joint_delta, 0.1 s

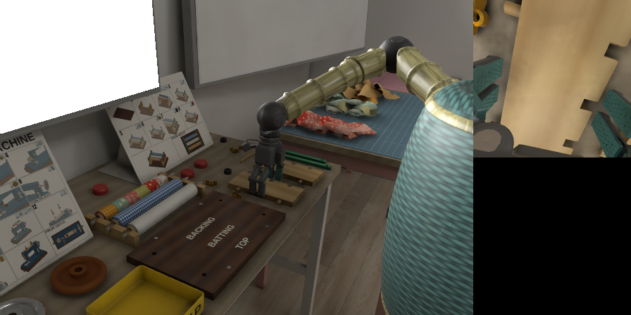R joints 108 50 60 121 93 71 -119, 625 -192 757, 0 0 -100, 11 -99 0, 112. Torso joints 500. Base. Camera 19 851 1394, 52 -75 -41, -81 -58 4

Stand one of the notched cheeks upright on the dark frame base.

R496499496501492494503500
